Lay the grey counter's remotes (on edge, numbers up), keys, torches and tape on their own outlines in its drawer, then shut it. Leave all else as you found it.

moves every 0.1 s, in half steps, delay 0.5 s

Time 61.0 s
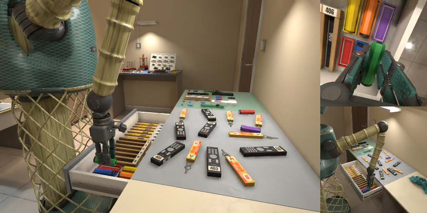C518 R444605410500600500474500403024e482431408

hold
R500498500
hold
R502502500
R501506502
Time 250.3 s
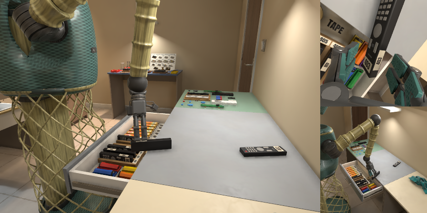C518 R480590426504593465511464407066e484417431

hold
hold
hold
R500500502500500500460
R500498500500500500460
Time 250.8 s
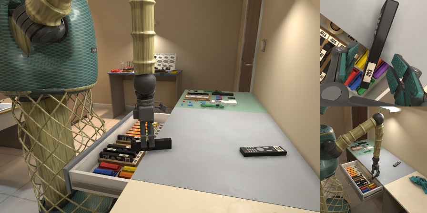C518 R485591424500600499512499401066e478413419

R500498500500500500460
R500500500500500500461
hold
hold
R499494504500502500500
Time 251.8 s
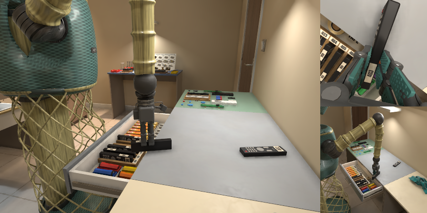C518 R485591423500600500512500401020e478413420

R456504598502526499500e493546428
R455504602502526499500e506556450
R455508602502524500500e515566463
R451520591502522500500e527582472
R448540572502518500500e533602473
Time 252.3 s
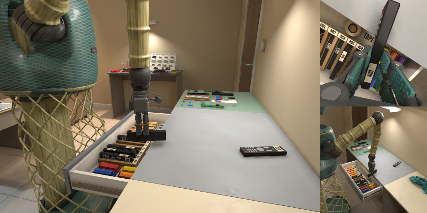C518 R477586441500600499496499400020e473412412

R444562544
R445576524
R454574514502500499500
R462566512
R470554507e507582487
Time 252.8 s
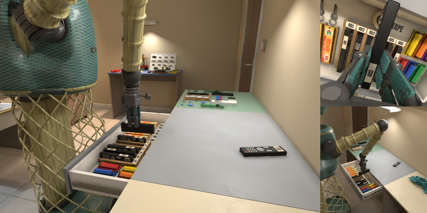C518 R464591466500600499474499403020e479432403

R478540505e504558491
R489518504e501528496
hold
hold
hold
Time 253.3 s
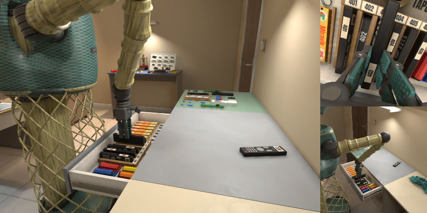C518 R453608470500600500473500404020e485456400

R498500501
R495502503
R493504504
R493504504
R495506505
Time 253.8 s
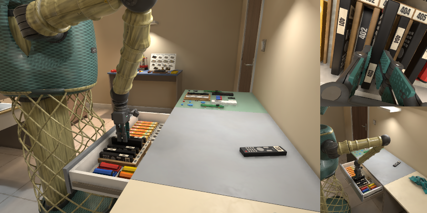C518 R451612470500600500474500404020e485464398

R497508503
R498510501
R500510500
R500510500
R500508500
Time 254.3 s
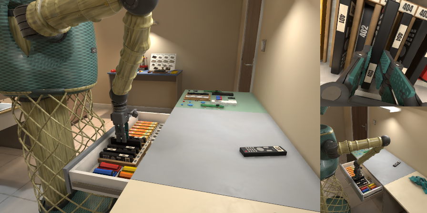C518 R450613471500600500474500404020e486466399

R500508502
R500510502
R500510500
R500510500
R500508500
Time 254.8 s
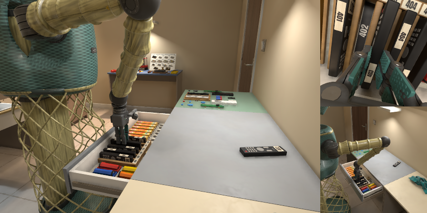C518 R449616471500600500474500404020e486469399

R500504502
hold
hold
hold
R500502500500500500510
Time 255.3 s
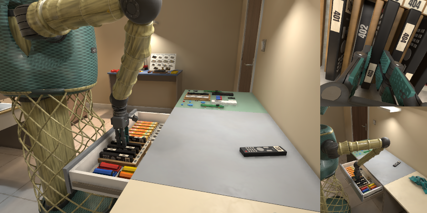C518 R449619471500600500474500404020e486472400

R500502500500500500504
R500494500
R500470500e493474488
R511446496500506500500e486446482
R536430488502522500500e475416476
R563422478501538502500e461396464
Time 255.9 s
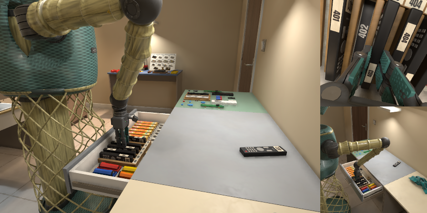C518 R449619471500600500474500404020e487472400

R581420470501550502500e453392466
R590422466501556502500e448396467
R597424466503558503500e445406470
R599432466503558503500e449424473
R605450464501558502500e459452474
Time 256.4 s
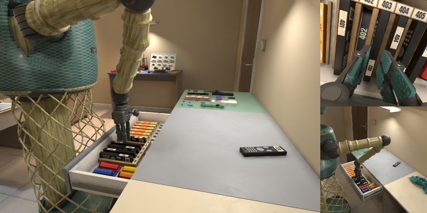C518 R453609470500600501467501406024e484461396

R612468461502558500500
R617486458504558501500
R619496459504558501500
R619500459502558499500
R619500459502558499500
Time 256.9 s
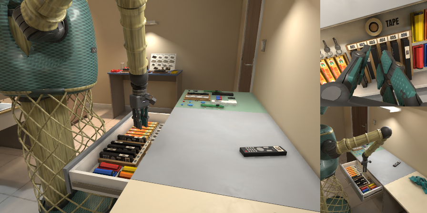C518 R477588461498600504425501434024e470435387

R617502458502556499500
R617502458503556497500
R619500459503558497500
R619500459501556496500
R618500461501556496500
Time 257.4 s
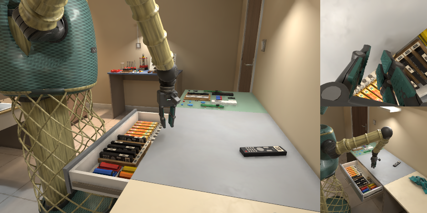C518 R509584450500600507401501484024e465435382

R618500461501558496500
R619502459501558496500
R619502459501556494500e540530540
R617502458499556494500e544532548
R618500461499558496500e545538554
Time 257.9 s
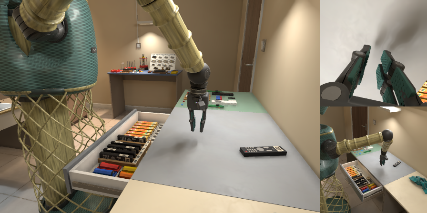C518 R542584439505599509407502537024e469443383

R618500461499558496500e548548559
R617502460499556496500e548554565
R612502461497554495500e545562568
R601502467497548495500e543568570
R576502475497536495500
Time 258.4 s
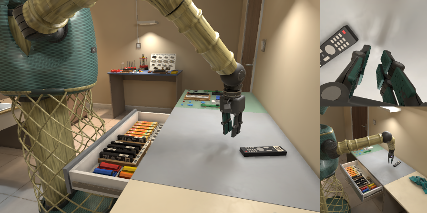C518 R574584427512599506439502579024e479452392

R551502483497524495500
R522502493497512497500
R504502501
hold
hold
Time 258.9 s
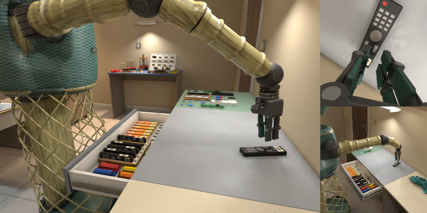C518 R605584416515599499486503599024e491469409

hold
R500500500500500500533
hold
hold
hold
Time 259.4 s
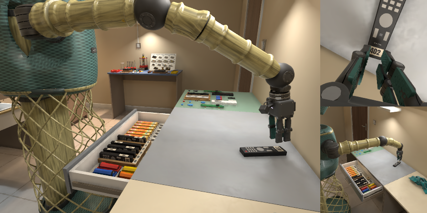C518 R612584414517599496498504600024e494475415

hold
R500512502
R500530502
R500544502
R500546500
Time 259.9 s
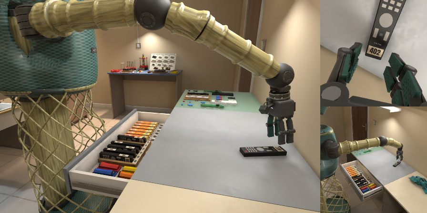C518 R612584414517599496498504600057e494475415

R500540502
R498532501
R500518502
R500508502
hold
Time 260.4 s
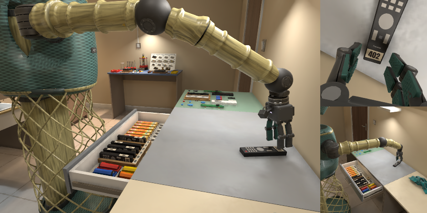C518 R612590414517599496498504600057e494480416

hold
R500498500500500500478
hold
hold
hold
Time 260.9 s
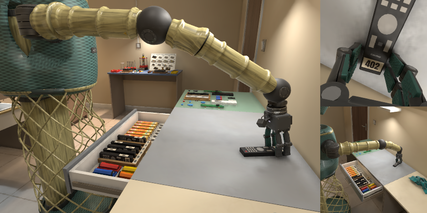C518 R612597414517599496497504600057e495486417

R500498500
R500480500
R498456501
R484442506500486500500
R464446514501466502500
R444460518503448503500
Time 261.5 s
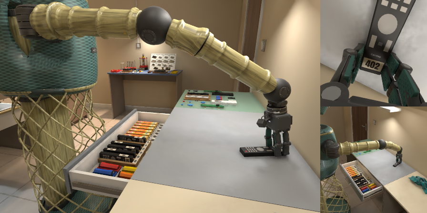C518 R612597414517599496497504600044e495486417

R431480522505434505500e462450433
R424492527506426508500
R421494528504424507500
R421492528504426507500
R421492528502426509500
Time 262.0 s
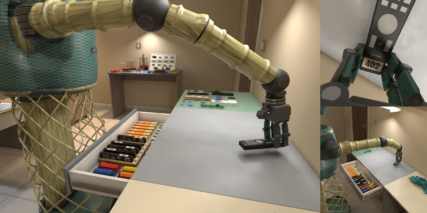C518 R607586416517599499481504598044e490471407

R422494526500424508500
R421494528500424508500e476486470
R422492526500424508500
R422492526498424510500
R422494526498426510500
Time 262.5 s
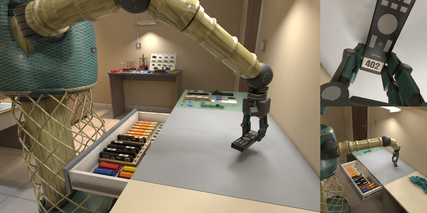C518 R586584423509599511424499564044e481464391

R422494526496426507500
R422494525496424507500
R422492525494424507500
R422494526495424505500
R422494526493426504500e490468498
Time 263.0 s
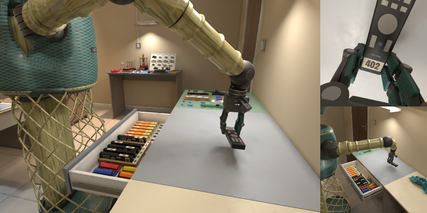C518 R567582429495599511400495506044e475461385

R415494527485428511500
R406494531473434516500
R399496533459446523500
R397496533444458526500
R400496532436466526500e579478634
